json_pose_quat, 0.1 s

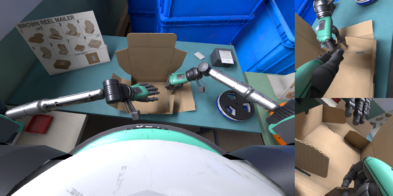R 415 -141 36, 1 15 -99, 7 99 15, 0, tips 14 36 106, 20 50 107, 6 45 63, -10 43 56, -22 42 51. L 286 30 121, -2 6 -100, -62 78 6, 30, tips 55 -104 74, 27 -143 97, 5 -153 102, -18 -145 98, -40 -123 86. Base. Head 0 63. Camera 66 1 627, 44 0 -90, 0 -100 0
{"right": {"position": [0.415, -0.141, 0.036], "rotation": [0.003, 0.036, 0.997, 0.074], "gripper": 0.000, "thumb": [0.014, 0.036, 0.106], "index": [0.020, 0.050, 0.107], "middle": [0.006, 0.045, 0.063], "ring": [-0.010, 0.043, 0.056], "little": [-0.022, 0.042, 0.051]}, "left": {"position": [0.286, 0.030, 0.121], "rotation": [0.001, 0.327, -0.945, -0.032], "gripper": 0.030, "thumb": [0.055, -0.104, 0.074], "index": [0.027, -0.143, 0.097], "middle": [0.005, -0.153, 0.102], "ring": [-0.018, -0.145, 0.098], "little": [-0.040, -0.123, 0.086]}, "base": [0.000, 0.000, 0.000], "head": [0.001, 1.101]}

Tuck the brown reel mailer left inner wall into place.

{"right": {"position": [0.417, -0.143, 0.027], "rotation": [0.001, 0.038, 0.997, 0.073], "thumb": [0.021, 0.059, 0.091], "index": [0.024, 0.031, 0.092], "little": [-0.022, 0.042, 0.050]}, "left": {"position": [0.265, 0.007, 0.116], "rotation": [-0.021, 0.353, -0.934, 0.056], "gripper": 0.029, "ring": [-0.018, -0.145, 0.097]}}
